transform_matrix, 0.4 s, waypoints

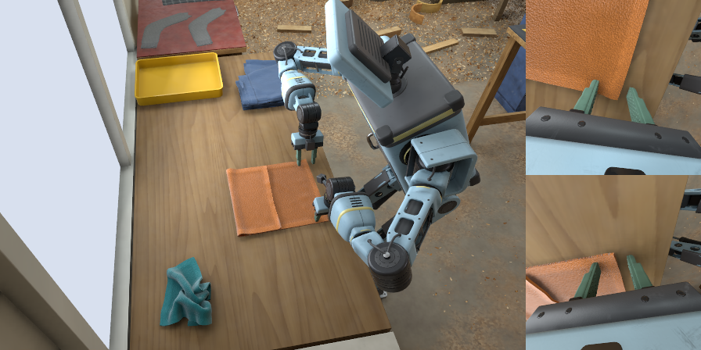R 318 -115 16, 3 22 -98, -100 -2 -4, 46. L 321 150 15, 5 -22 -97, -100 -3 -4, 49. Base. Camera 697 941 1198, -13 -65 -75, -98 20 0
right matrix: 0.029 -0.999 0.032 0.318 -0.976 -0.021 0.219 -0.115 -0.218 -0.037 -0.975 0.016; gripper: 0.046
left matrix: 0.017 -0.999 0.049 0.321 -0.976 -0.028 -0.218 0.150 0.219 -0.044 -0.975 0.015; gripper: 0.049
base: 0.000 0.000 0.000

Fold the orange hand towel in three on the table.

right matrix: 0.025 -1.000 0.018 0.322 -0.976 -0.020 0.217 -0.113 -0.216 -0.023 -0.976 0.014; gripper: 0.043
left matrix: 0.020 -0.999 0.041 0.325 -0.978 -0.028 -0.206 0.149 0.207 -0.036 -0.978 0.013; gripper: 0.042
